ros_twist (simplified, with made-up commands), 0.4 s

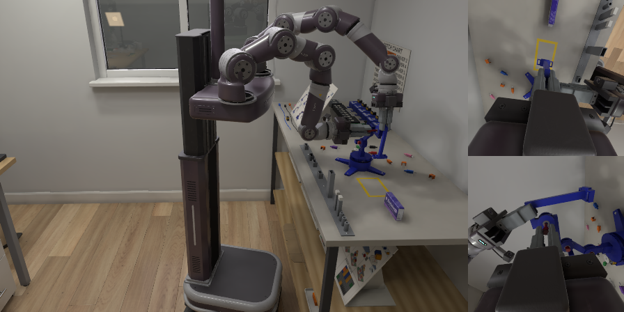R 514 16 225, 96 27 -1, -3 8 -100, 13. L 572 -6 251, 5 -20 -98, -97 -26 0, 9. Base. Camera 344 -1365 725, -22 88 -42, 97 24 -1

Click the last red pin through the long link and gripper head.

right_twist: {linear: {x: 0.024, y: 0.007, z: -0.001}, angular: {x: 0.00, y: 0.00, z: 0.00}}
right_gripper: {position: 0.000}
left_twist: {linear: {x: 0.000, y: 0.000, z: 0.000}, angular: {x: 0.00, y: 0.00, z: 0.00}}
left_gripper: {position: 0.000}
cmd_vel: {linear: {x: 0.000, y: 0.000}, angular: {z: 0.000}}
